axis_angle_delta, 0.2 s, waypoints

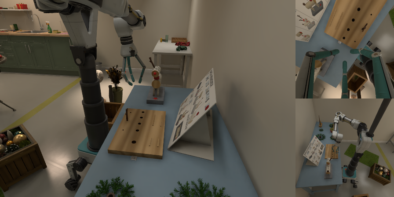R 333 -54 177, 13 7 -99, -98 -13 -14, 40, tips 0 -26 199, 23 13 199, -22 13 199. Base. Camera 649 -829 511, -26 85 -46, 95 30 1

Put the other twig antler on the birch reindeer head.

position: -0.1 -6.0 -3.7; rotation: -0.47 0.86 0.21 4.6; gripper: 4.0; thumb: 0.0 0.1 0.0; index: 0.0 0.0 0.0; middle: 0.0 0.0 0.0
base: 0.0 0.0 0.0
